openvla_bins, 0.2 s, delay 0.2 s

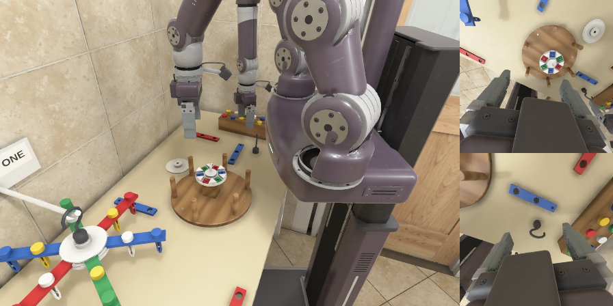R 62 -135 1087, 0 83 56, -28 -54 79, 94. L -98 -77 714, 0 83 56, 1 -56 83, 94. Base. Camera 1465, 1 -83 -56

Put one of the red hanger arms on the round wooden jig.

129 128 128 128 128 128 255 129 127 128 128 128 128 255 129 128 128
